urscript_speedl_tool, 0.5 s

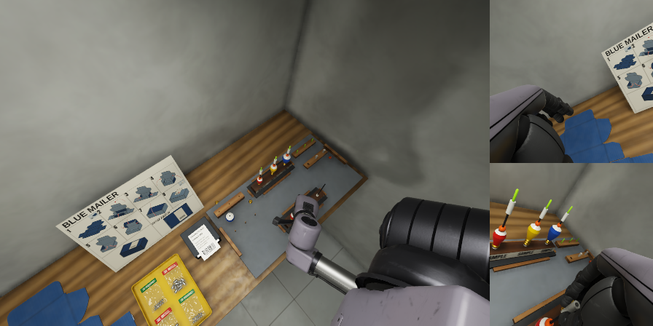R 193 813 260, 3 100 8, 35 -9 93, 4, tips 15 37 124, 21 57 126, 5 55 125, -12 43 56, -28 40 51. L -434 591 -173, 0 100 0, 81 0 -58, 96, tips 15 12 123, 26 -105 124, 5 -106 125, -16 -106 122, -40 -102 103. Base. Head -54 60. Camera 987, 0 87 50, 100 0 0

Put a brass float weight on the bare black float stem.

speedl(in_tool([0.000, 0.000, 0.000, 0.00, 0.00, 0.00]), a=5) # right
rq_move(187) # right
set_thumb([0.000, -0.018, 0.000]) # right
set_index([0.003, 0.018, -0.003]) # right
set_middle([0.000, 0.019, 0.000]) # right
set_ring([0.000, -0.006, 0.017]) # right
set_little([0.001, -0.006, 0.015]) # right
speedl(in_tool([0.000, 0.000, 0.000, 0.00, 0.00, 0.00]), a=5) # left
rq_move(0) # left
set_thumb([0.000, 0.000, 0.000]) # left
set_index([0.000, 0.000, 0.000]) # left
set_middle([0.000, 0.000, 0.000]) # left
set_ring([0.000, 0.000, 0.000]) # left
set_little([0.000, 0.000, 0.000]) # left
set_base([0.000, 0.000, 0.000])
set_head([0.00, 0.00])
